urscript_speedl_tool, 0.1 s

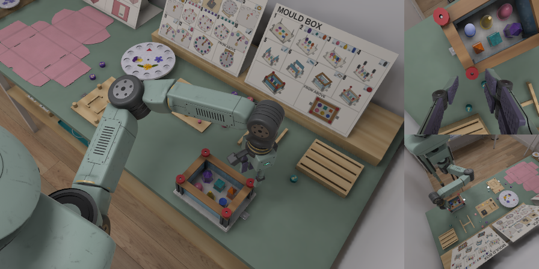R 140 841 467, 0 100 0, -41 0 91, 44. Base. Camera 987, 0 81 58, 100 0 0

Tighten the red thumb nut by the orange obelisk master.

speedl(in_tool([0.035, -0.030, -0.208, 0.00, 0.00, 0.00]), a=5)
rq_move(127)
set_base([0.000, 0.000, 0.00])
